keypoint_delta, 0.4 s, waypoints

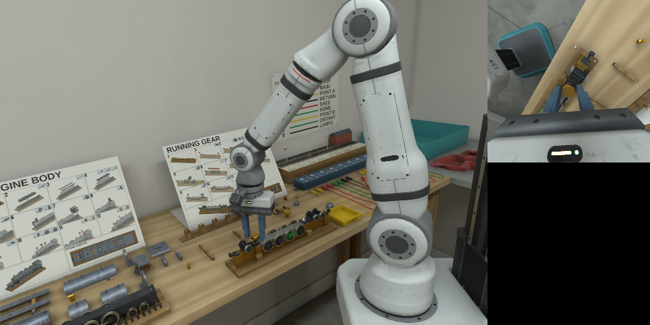R -10 460 735, 0 100 0, -95 0 32, 31. Base. Camera 1403, -3 33 94, 100 9 0

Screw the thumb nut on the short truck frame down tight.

R501500500471500512529500488 B501500500
